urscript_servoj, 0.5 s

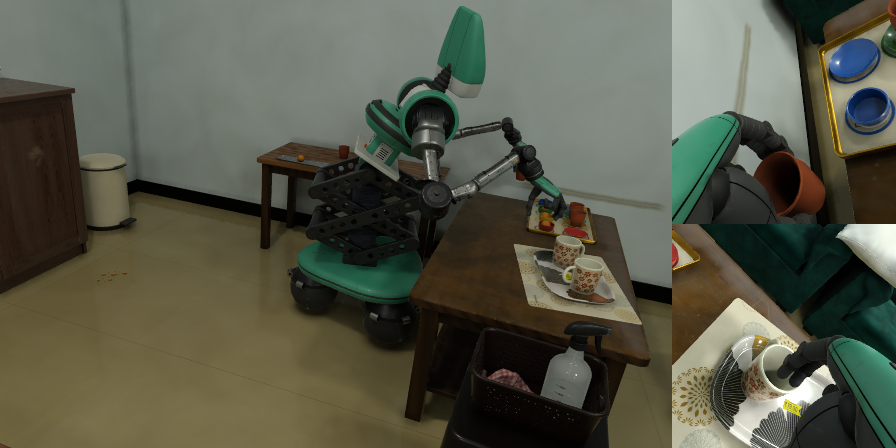R joints 29 47 3 131 35 -88 32, 549 -299 630, 0 0 -100, 99 -10 0, 67, tips 15 5 125, 24 88 125, 7 88 125, -10 40 66, -21 39 59. L joints 49 48 -8 99 41 -73 16, 660 384 596, 0 1 -100, -100 -7 0, 49, tips 15 -16 124, 24 -79 125, 6 -79 125, -10 -42 57, -22 -41 52. Torso joints 14. Base. Camera -36 -1924 1183, -5 92 -38, 99 9 8
servoj([0.5114, 0.8169, 0.0543, 2.2890, 0.6091, -1.5283, 0.5586]) # right
rq_move(76) # right
set_thumb([0.015, 0.005, 0.125]) # right
set_index([0.024, 0.088, 0.125]) # right
set_middle([0.007, 0.088, 0.125]) # right
set_ring([-0.010, 0.040, 0.066]) # right
set_little([-0.021, 0.039, 0.059]) # right
servoj([0.8496, 0.8352, -0.1359, 1.7213, 0.7124, -1.2787, 0.2727]) # left
rq_move(126) # left
set_thumb([0.015, -0.016, 0.124]) # left
set_index([0.024, -0.079, 0.125]) # left
set_middle([0.006, -0.079, 0.125]) # left
set_ring([-0.010, -0.042, 0.057]) # left
set_little([-0.022, -0.041, 0.052]) # left
set_torso([0.014])
set_base([0.000, 0.000, 0.0000])

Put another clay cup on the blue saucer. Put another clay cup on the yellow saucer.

servoj([0.5110, 0.8171, 0.0545, 2.2918, 0.6084, -1.5303, 0.5598]) # right
set_index([0.024, 0.087, 0.125]) # right
set_ring([-0.010, 0.040, 0.065]) # right
servoj([0.8462, 0.8370, -0.1329, 1.7247, 0.7132, -1.2780, 0.2736]) # left
rq_move(164) # left
set_thumb([0.015, -0.023, 0.123]) # left
set_index([0.023, -0.075, 0.125]) # left
set_middle([0.006, -0.075, 0.125]) # left
set_ring([-0.011, -0.042, 0.057]) # left
set_little([-0.021, -0.040, 0.052]) # left
set_base([0.022, -0.001, -0.2485])
